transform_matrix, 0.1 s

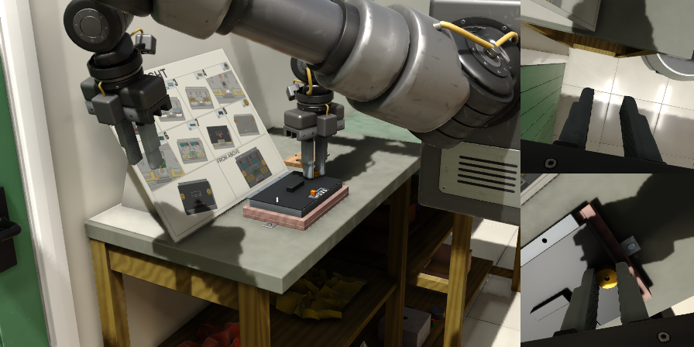R 433 -65 49, 0 0 -100, -30 -95 0, 19. L 474 329 186, 2 -26 -97, -100 -5 0, 27. Base. Camera -169 944 486, 55 -76 -35, -82 -58 -3
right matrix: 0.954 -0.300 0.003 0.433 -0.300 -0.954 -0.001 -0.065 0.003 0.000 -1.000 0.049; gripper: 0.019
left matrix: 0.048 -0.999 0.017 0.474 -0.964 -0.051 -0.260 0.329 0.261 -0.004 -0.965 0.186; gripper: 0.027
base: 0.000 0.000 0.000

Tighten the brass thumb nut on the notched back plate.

right matrix: 0.950 -0.311 0.003 0.433 -0.311 -0.950 -0.002 -0.065 0.004 0.001 -1.000 0.048; gripper: 0.029
left matrix: 0.048 -0.999 0.017 0.474 -0.965 -0.051 -0.259 0.329 0.259 -0.004 -0.966 0.186
